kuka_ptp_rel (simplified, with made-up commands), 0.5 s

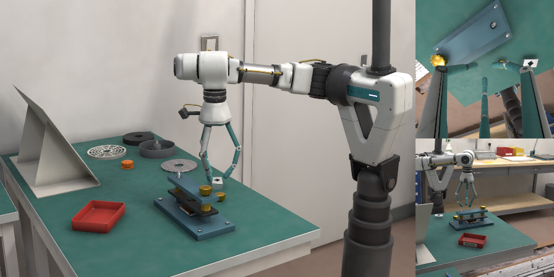R joints 106 31 -85 82 -84 100 27, 590 -77 106, 0 0 -100, -90 -43 0, 40, tips 0 -26 200, 23 13 199, -23 13 200. Torso joints 255. Camera 1343 970 607, -55 -78 -30, -82 57 -1

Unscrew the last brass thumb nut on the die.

PTP_REL {A1 3.27, A2 -8.93, A3 -0.83, A4 -14.30, A5 0.99, A6 1.74, A7 47.55}
GRIP(39.9)
